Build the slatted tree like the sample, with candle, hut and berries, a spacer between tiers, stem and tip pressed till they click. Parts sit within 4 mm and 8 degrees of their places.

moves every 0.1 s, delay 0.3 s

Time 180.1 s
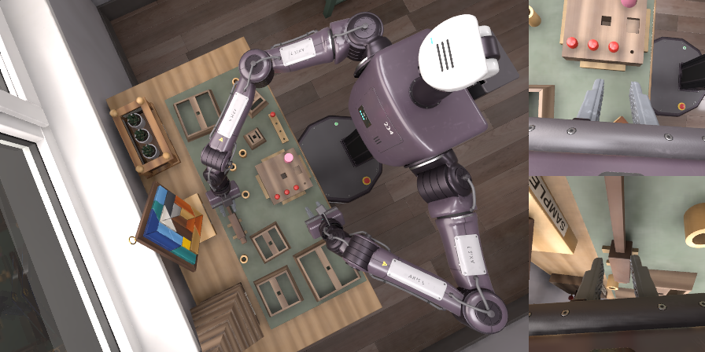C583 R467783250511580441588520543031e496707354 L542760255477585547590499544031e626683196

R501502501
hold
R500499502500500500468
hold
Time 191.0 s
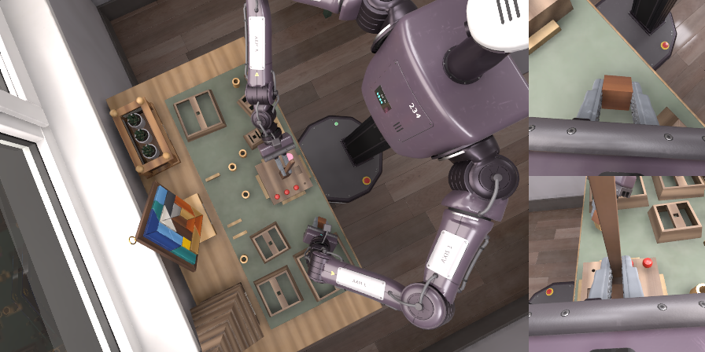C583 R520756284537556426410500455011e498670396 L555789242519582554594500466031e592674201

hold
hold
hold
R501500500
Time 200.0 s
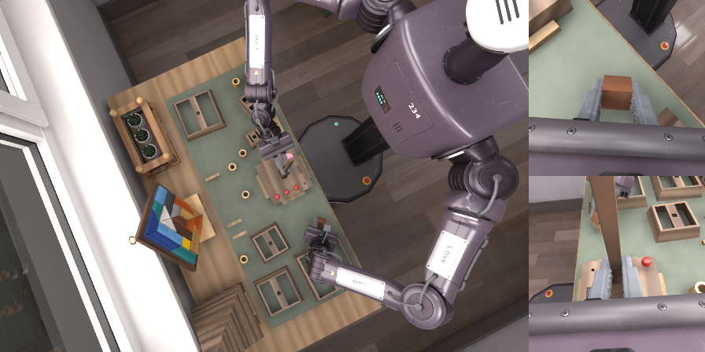C583 R519756285536555425410499456011e498670398 L555789242520582554594500466031e592674200

R504504504
R505504503
R506504502
hold
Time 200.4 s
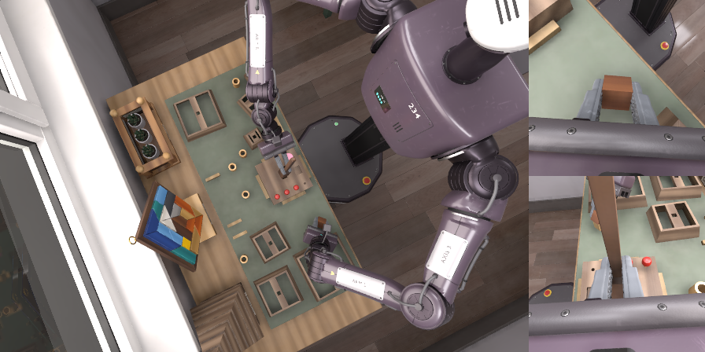C583 R520756285536555425410498456011e499670398 L555789242520582554594500466031e592674200

R505504502
R506503501
hold
R505504500
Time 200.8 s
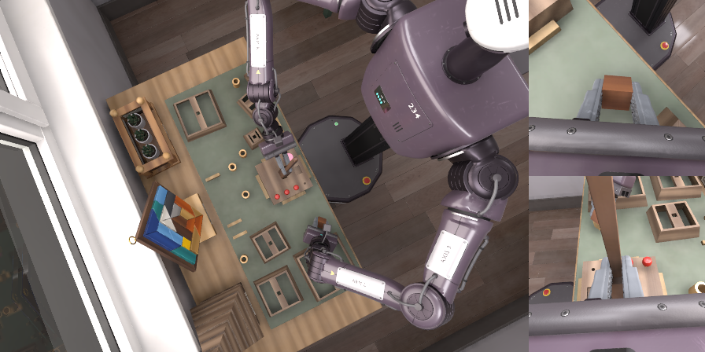C583 R520756285535556425410498457011e499670398 L555789242520582554594500466031e592674200

R504503500
R504503500
R503503500
R502503499
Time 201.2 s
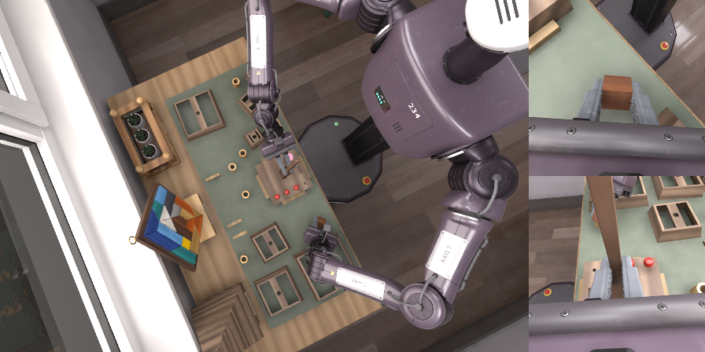C583 R521756284535556425410498456011e498670398 L555789242520582554594500466031e592674200

hold
hold
hold
hold
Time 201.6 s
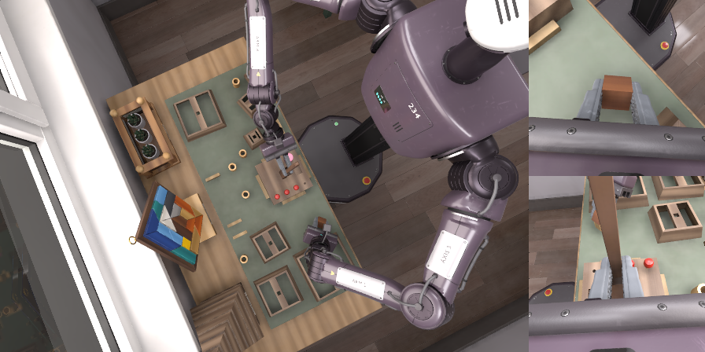C583 R521756283536556426410499456011e498671397 L555789242520582554594500466031e592674200

R502503502
hold
hold
R502504501
R501503500
hold
R502503502
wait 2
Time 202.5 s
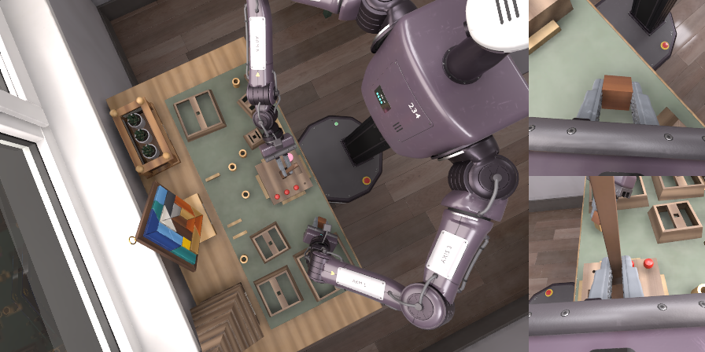C583 R521756283536556426410499456011e498671397 L555789242519582554594500466031e592674200

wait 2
R501504501
R500503500
R500503500
R499503501
R498503501
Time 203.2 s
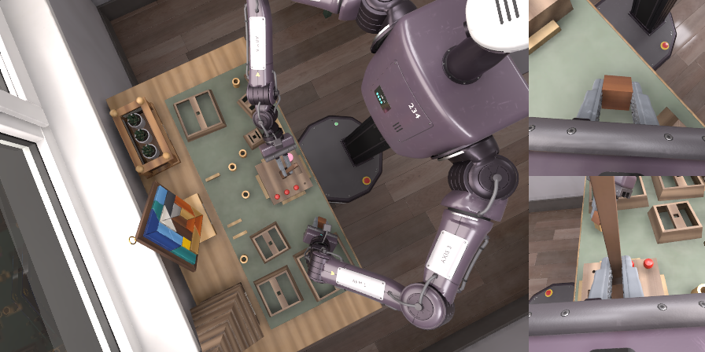C583 R521756283536556425410499456011e498671397 L555789242519582554594500466031e592674200

R498503500
R498503500
R497503501
R496503502
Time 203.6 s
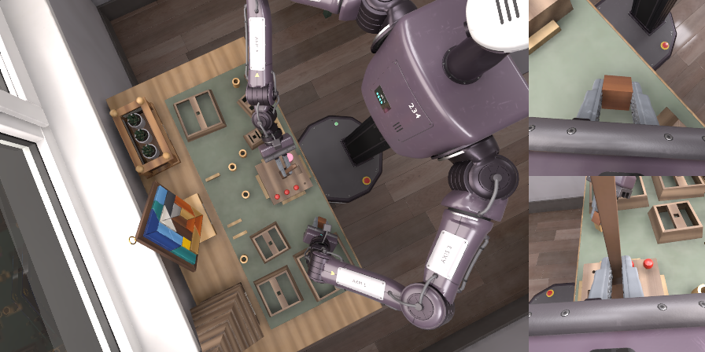C583 R520756283537556426410500456011e498671396 L555789242519582554594500466031e592674200

hold
R497503503
hold
R498504503
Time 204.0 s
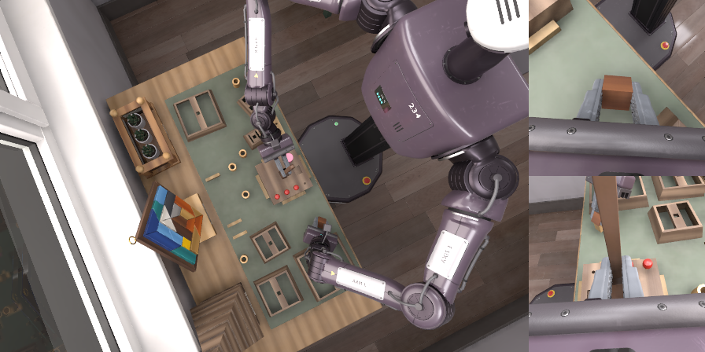C583 R520756283537556426410501456011e498671396 L555789242519582554594500466031e592674201

R499504504
R498503504
R498504504
R498504504
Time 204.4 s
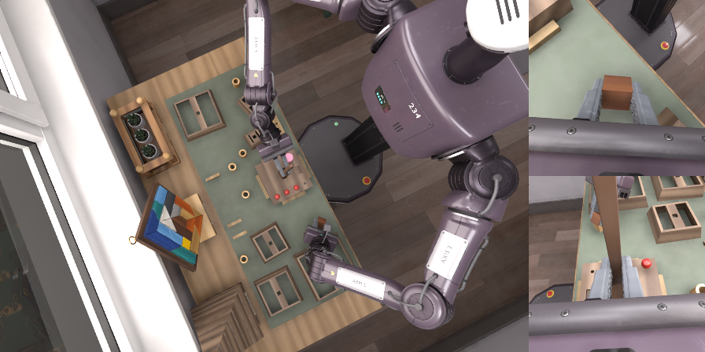C583 R519756283537555425410501456011e498671396 L555789242519582554594500466031e592674201

R499504505
hold
R499504504
R499504504
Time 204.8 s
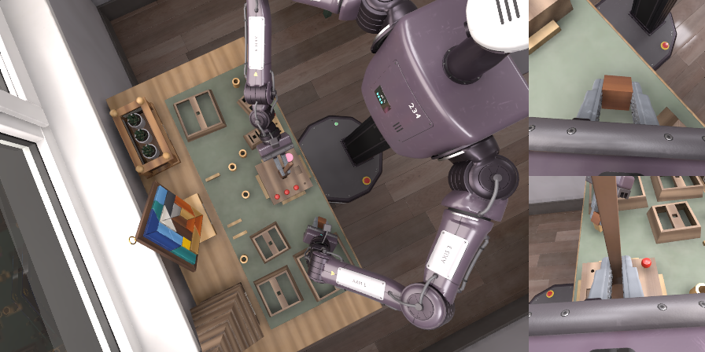C583 R519756284537555425410501456011e498671397 L555789242519582554594500466031e592674200

R500504504
R501504504
R502504503
hold
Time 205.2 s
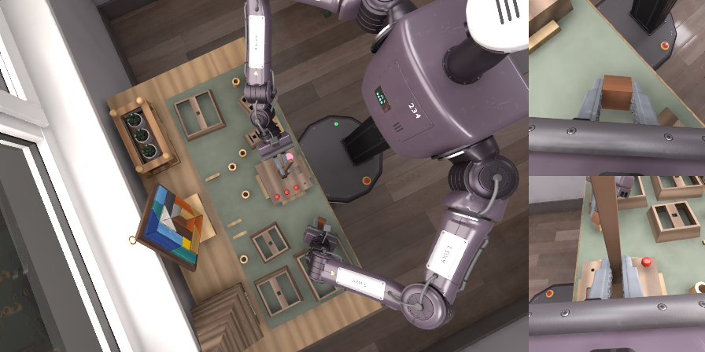C583 R519756284537555425410500456011e498671398 L555789242519582554594500466031e592674200

R502504504
R503504504
R504504503
R505504503
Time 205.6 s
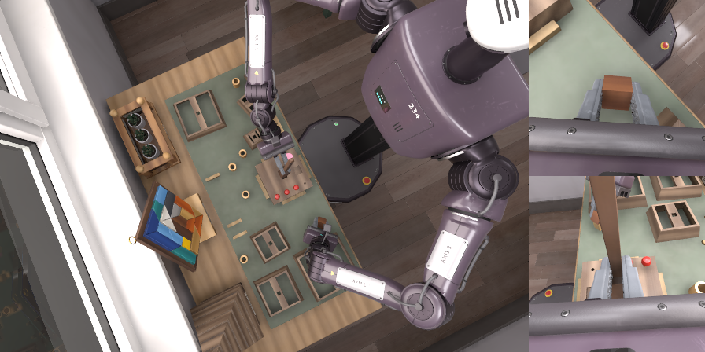C583 R519756285536555425410499456011e499671398 L555789242519582554594500466031e592674200

R505504503
R505504503
R505504502
R505503502
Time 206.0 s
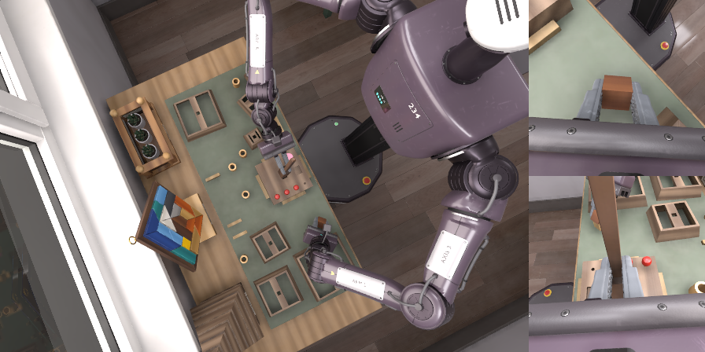C583 R520756285535555425410498456011e499671398 L555789242520582554594500466031e592674200

R506504501
hold
R505503501
R505503500
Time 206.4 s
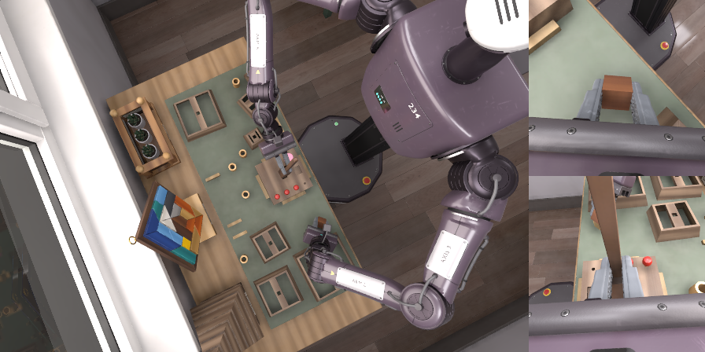C583 R520756285535556425410498456011e499671398 L555789242520582554594500466031e592674200

hold
R503503500
R503503500
R503503500
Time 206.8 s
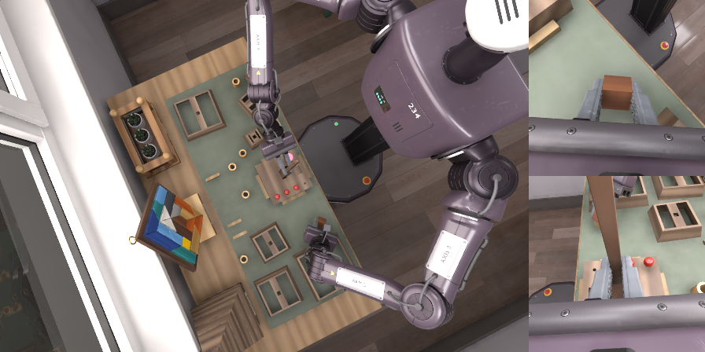C583 R521756284535556425410498456011e498671398 L555789242520582554594500466031e592674200

R502503500
R501503500
hold
hold
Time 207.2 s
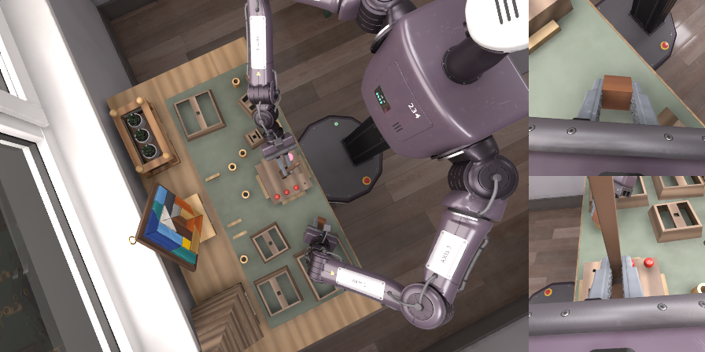C583 R521756284535556425410499456011e498671397 L555789242520582554594500466031e592674200

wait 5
R500503501
hold
R499503501
R499503501
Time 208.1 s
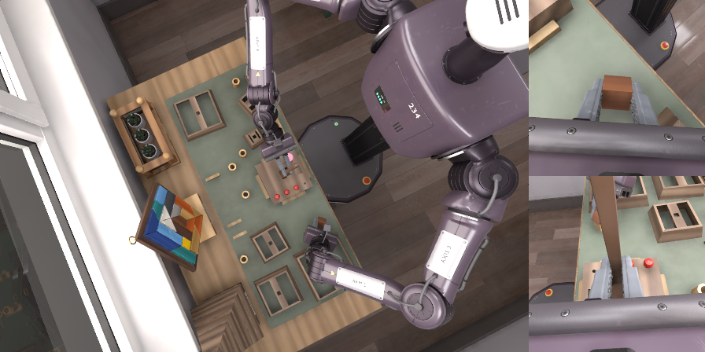C583 R521756283536556426410499456011e498671397 L555789242519582554594500466031e592674200

R498503502
R498503502
R498503503
R498504504
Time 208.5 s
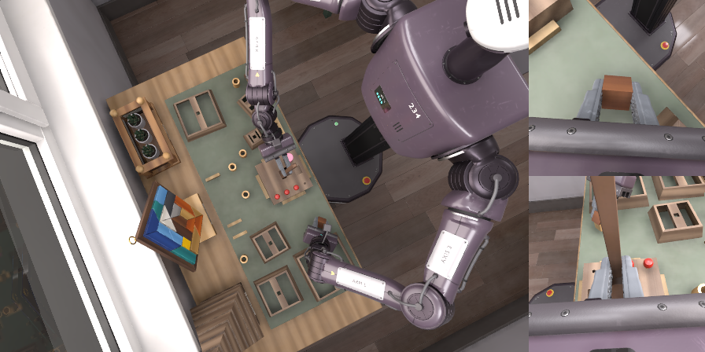C583 R520756283537556426410500456011e498671397 L555789242519582554594500466031e592674200

hold
R498503503501502502500
R499504503
R499504503502499501500
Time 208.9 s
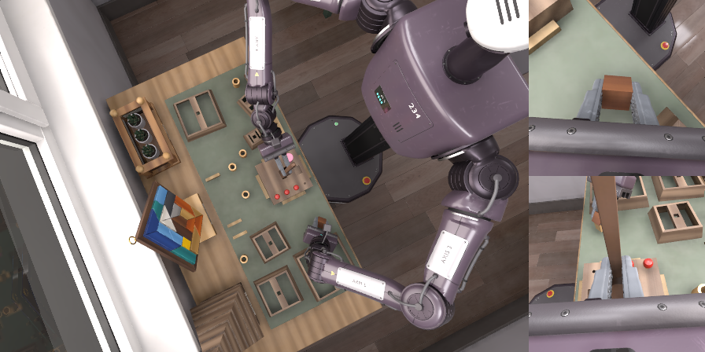C583 R520756284537555425410500456011e498671397 L555789242519582554594500466031e592674200

R498504503502497501500
R499504503
R499504503502502502500
R499504502501504502500
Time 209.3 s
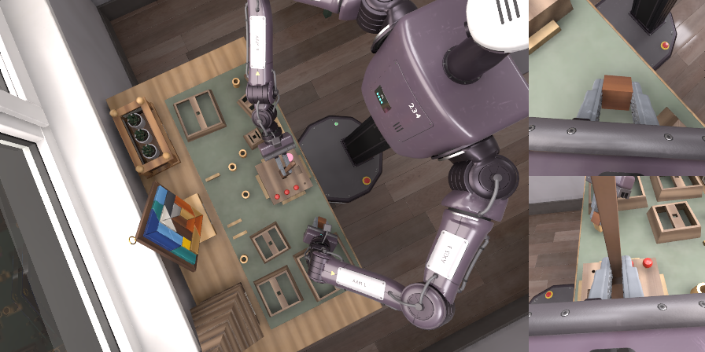C583 R520756284537555425410500456011e498671397 L555789242519582554594500466031e592674200

R499503502501503501500
hold
hold
R500501502502499501500
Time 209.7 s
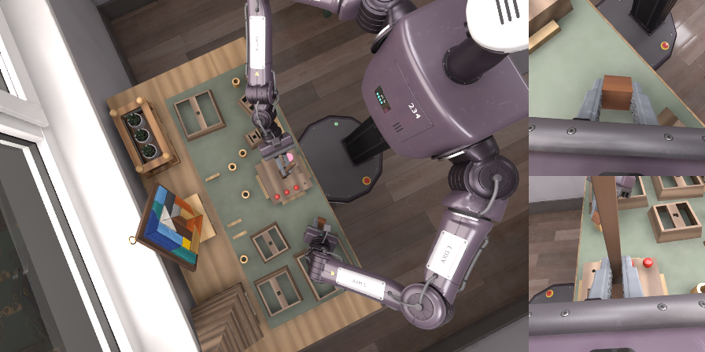C583 R520756284536555425410500456011e498671398 L555789242519582554594500466031e592674200

R500498502502497502500
R500496502502497502500
R501494500
hold
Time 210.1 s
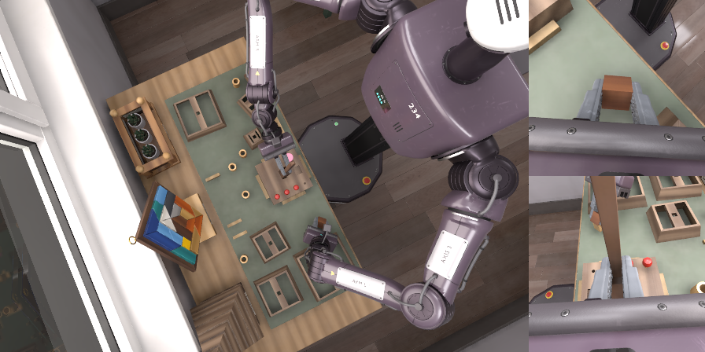C583 R520756284536555425410500457011e498671398 L555789242519582554594500466031e592674200

R501498501
R501499501500500500500
hold
hold
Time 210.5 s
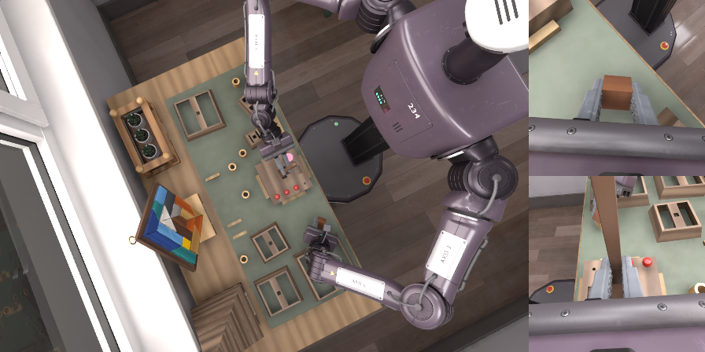C583 R520755284537558427411499455011e498669397 L555789242520582554594500466031e592674200

hold
R500499500
hold
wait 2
R501500500498500499500
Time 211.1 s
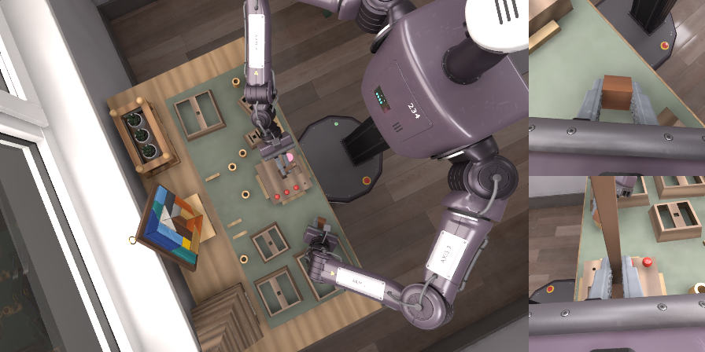C583 R520754284537558427411500455011e498669397 L555789242520582554594500466031e592674200

R502500500497501498500
R502500500496501498500
R502500500496501498500
hold
hold
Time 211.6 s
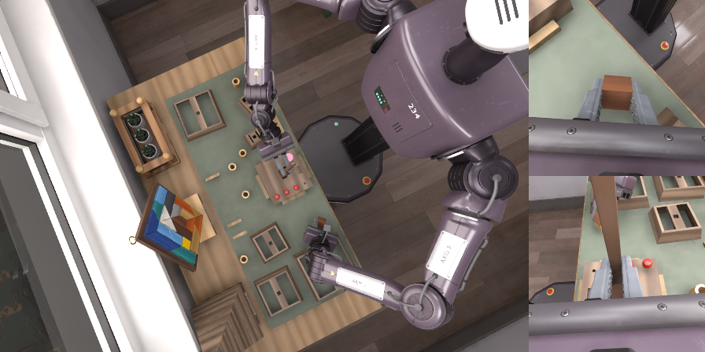C583 R520755284537556426411500455011e498670398 L555789242520582554594500466031e592674200

hold
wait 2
R501501500499500500500
R501502500
R501504501
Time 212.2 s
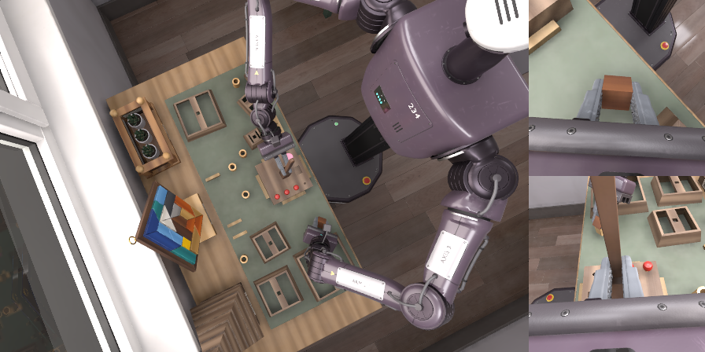C583 R520755284538552423410500456011e499672398 L555789242520582554594500466031e592674200

R501504501
R501504501
R500504501
R500504501
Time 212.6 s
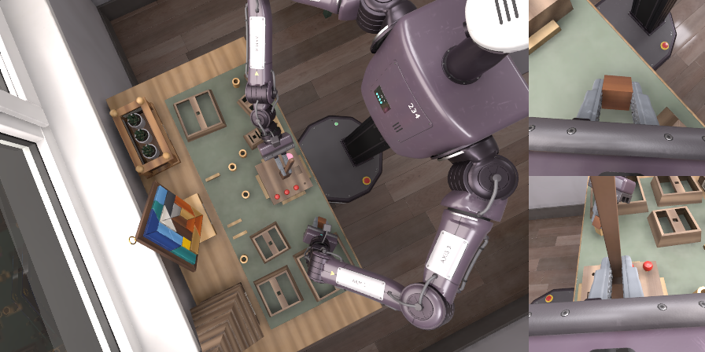C583 R520756284538552423410500456011e499673398 L555789242520582554594500466031e592674200

hold
hold
hold
R501500500
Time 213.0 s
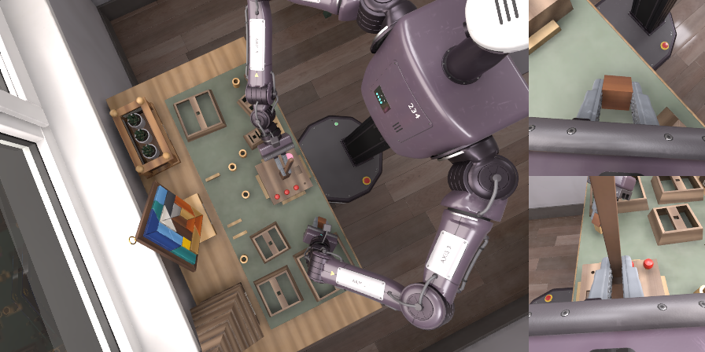C583 R520758284538551423410500456011e499674397 L555789242520582554594500466031e592674200

R501503501
R500505501
R500505501
R501505501
R501505501
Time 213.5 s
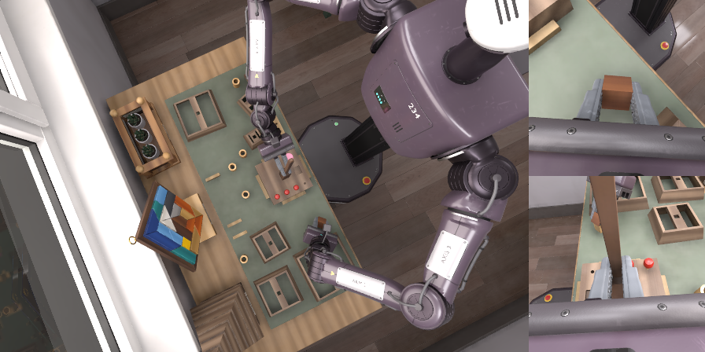C583 R520759284538552423410500456011e499674397 L555789242520582554594500466031e592674200

R501505500
R501507501
R500509501
R500511502
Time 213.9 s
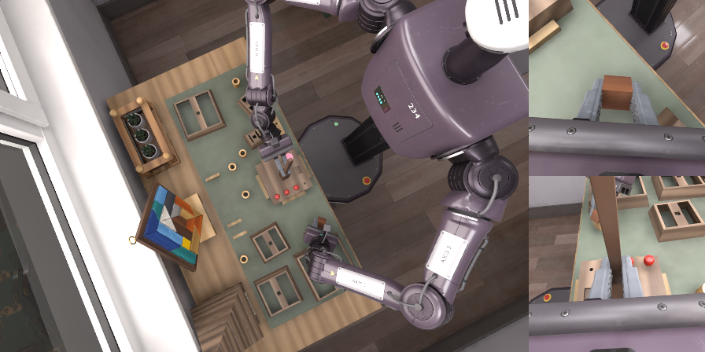C583 R520761284538551423410500456011e499675396 L555789242519582554594500466031e592674200

R500513503
R500516503 L500499500
R500500500500500500500 L500500500
R500500501502501501500
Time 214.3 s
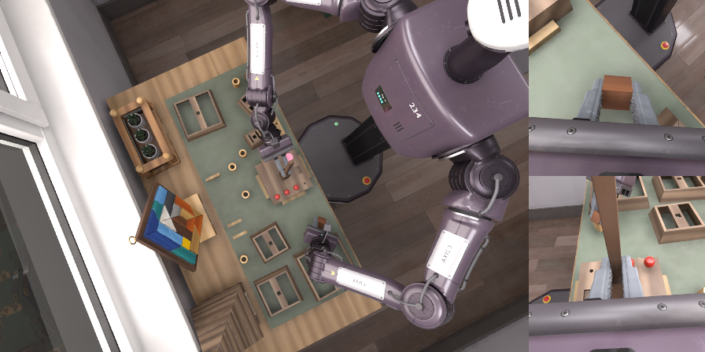C583 R520761283538550422411499455011e499676396 L555789242519582554594500466031e592674201

R500500501
hold
hold
hold
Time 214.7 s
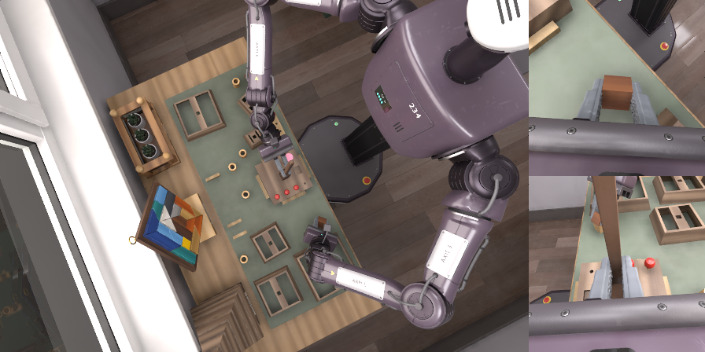C583 R520761283539549422411499455011e499677396 L555789242520581554594500466031e592675201

hold
hold
hold
hold
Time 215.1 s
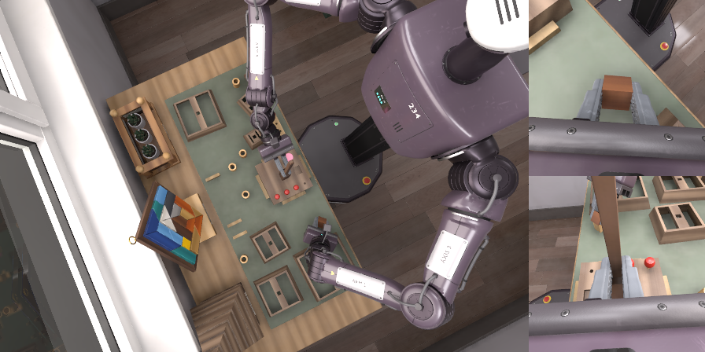C583 R520761283539550422411499455011e499676396 L555789242520582554594500466031e592674200

hold
hold
hold
hold
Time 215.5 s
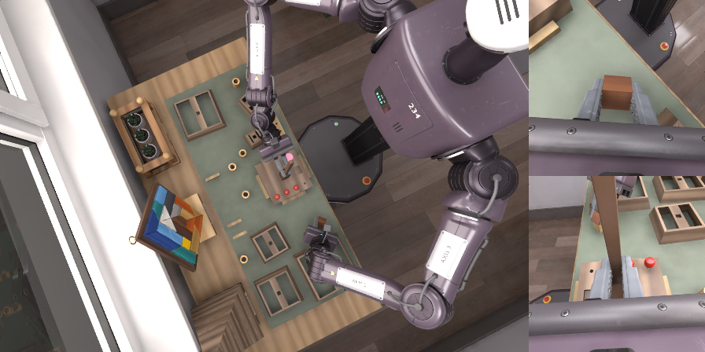C583 R520761283539550422411499455011e499676396 L555789242520582554594500466031e592674200

hold
hold
hold
hold
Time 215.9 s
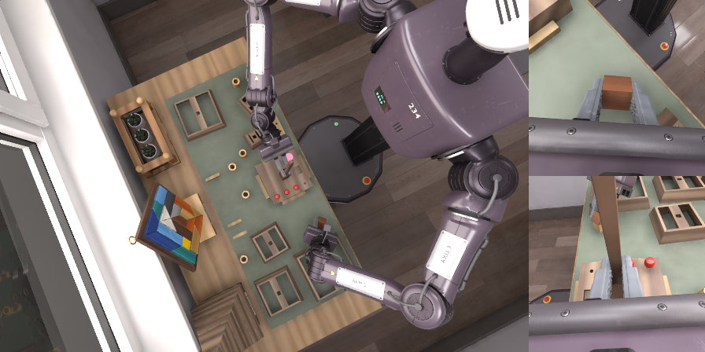C583 R520761283539550422411499455011e499676396 L555789242520582554594500466031e592674200

hold
hold
R500500502502501501523 L500487501
L498475505500498500500
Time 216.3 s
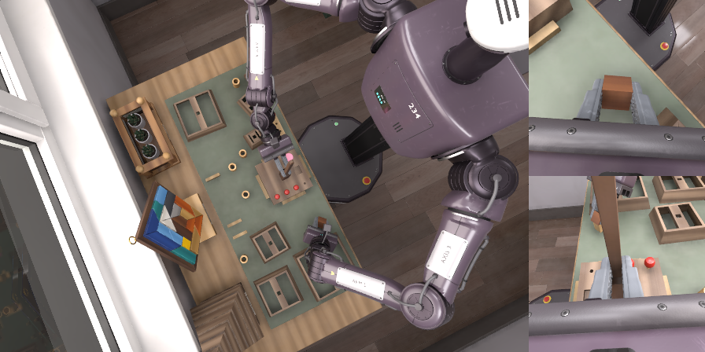C583 R520761283539550422411499455011e499676396 L555789242520582554594500466031e592674201

L493473518500492500500
L489478530500487500500
R501501502501500500500 L485483536500484500500
R500499502 L484488539500483500500
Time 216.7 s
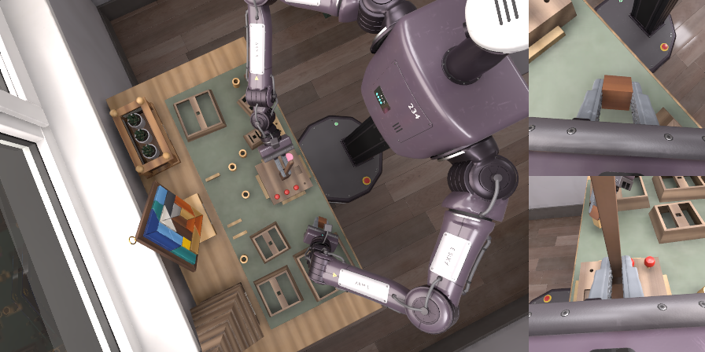C583 R520761283538550423411500455011e499676396 L554785242519582554594500467031e595672199

R497493509 L484492539500483500500e501506501
R493488519 L484494539500483501500e498507502
R490488528501500501500 L484496539500483501500
R490491535503500501503 L484498540500483500500
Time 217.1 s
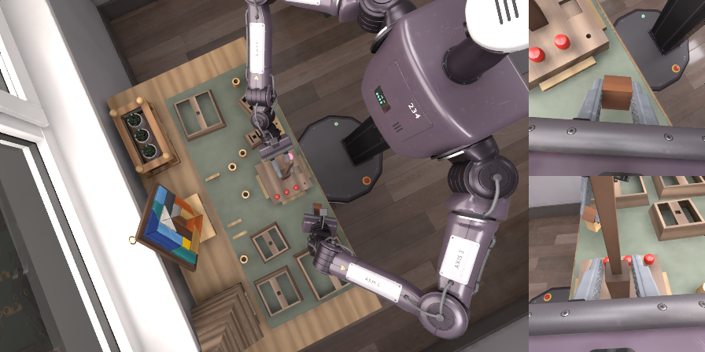C583 R520762284538551423410500456034e499676396 L549777255508582557599500486031e600672198

R492502542506500502500 L484499539500482500500
R494513547509500504500e515493526 L484500537500482501500
R496518549511500505500e517495526 L484500536500483501500
R495519550511500505500e518498524 L486501533500485501500
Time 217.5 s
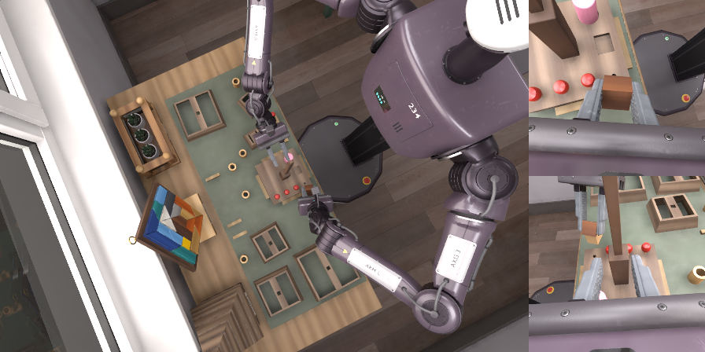C583 R516758293537553424410500456034e502670406 L541775272493582557599500512031e599677199

R496519550511500505500e517497521 L491509521500490500500
R496520551512500505500 L497516510500495500500
R496520550512500505500 L500512503
R495518547511500505500
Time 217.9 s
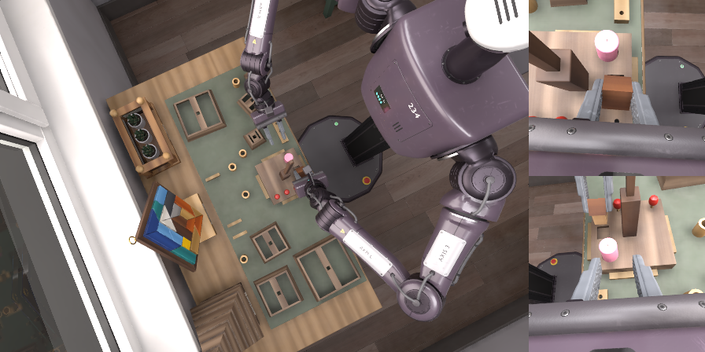C583 R512764317533566433410500456037e510667418 L533775290477582552592501540031e593684203

R497515539509499504500
R498510529507500503500
R500505515504500502500
R501501504
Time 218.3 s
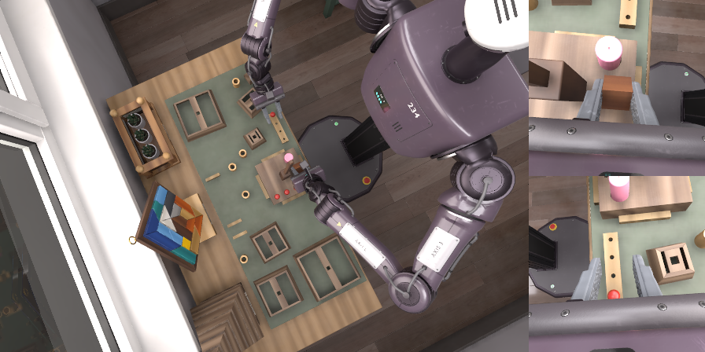C583 R510773339527579445410501457037e517666426 L531780293474582551590501544031e592688205

hold
hold
hold
hold
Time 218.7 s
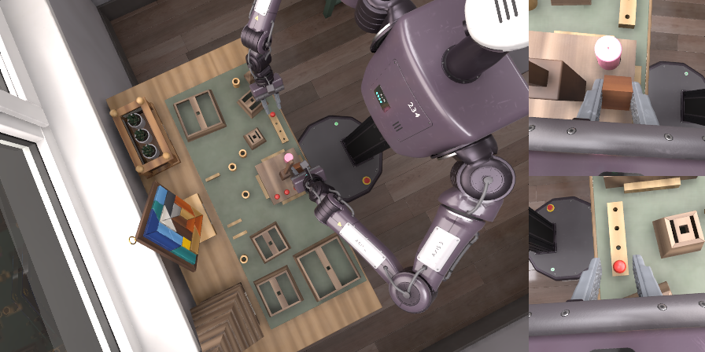C583 R509776347525583450410501456037e520665429 L532780293475582551590501544031e592688205

L501500499
L501500498
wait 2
R502499499
R502501499 L502499500501500501500e499497500
R501508498499500500500e497506496 L502500500503500508500
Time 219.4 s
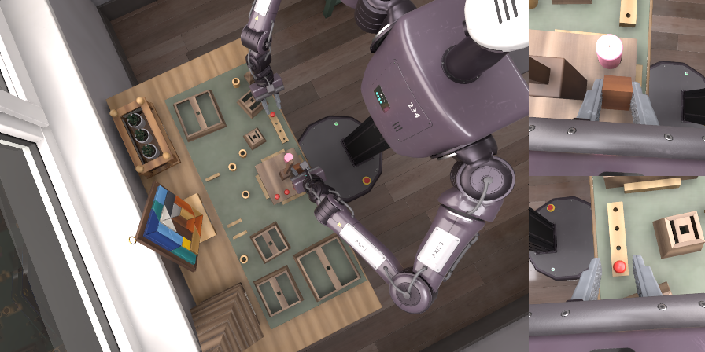C583 R509776347525583450410501456037e520665429 L532780292475582551590500544031e592688205

R501516498498500500500e493509493 L501501499504499513500
R502522498 L502502499503499510500
R500523498499499500500 L501502499
R501522499 L503502498500500500500
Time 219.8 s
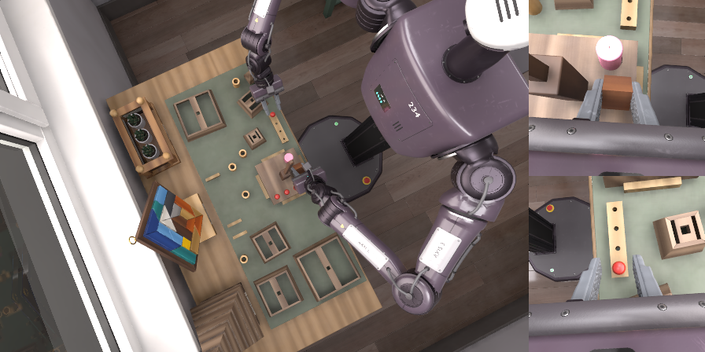C583 R509779346525583450410501456037e519666428 L532780292469579553590506544031e593687204

R500517500500500500476 L506502498499500497500
R501509500 L504503500498500493500
L501504500496500489500
L499504500496500491500
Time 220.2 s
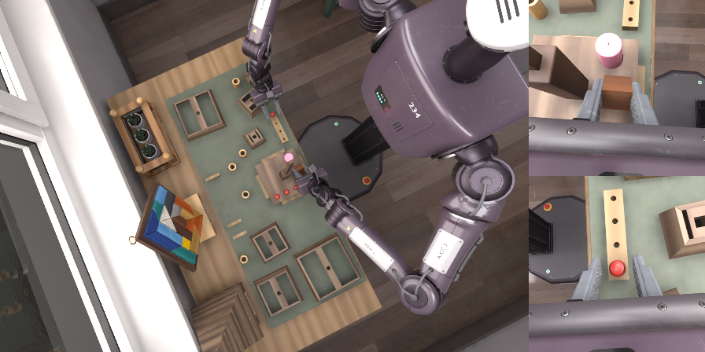C583 R509788345526582449410501455037e515671423 L532781292464576554589510545031e598689203

L499504500
hold
R501499499500500501491
L501500500500500500500
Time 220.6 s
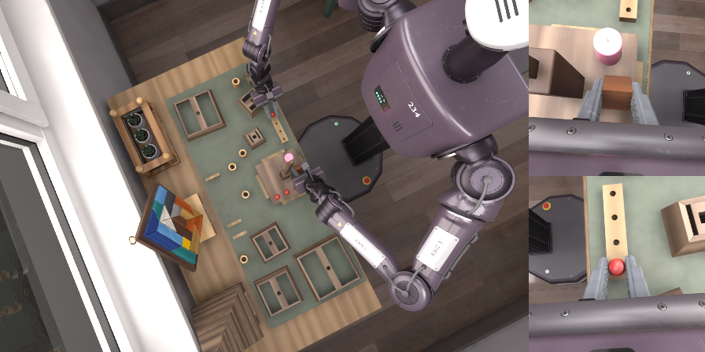C583 R509790346526582449410501456020e514672422 L532783292474583550590501545031e592688205

hold
hold
hold
R501488500 L501500500500500500511
R501476500
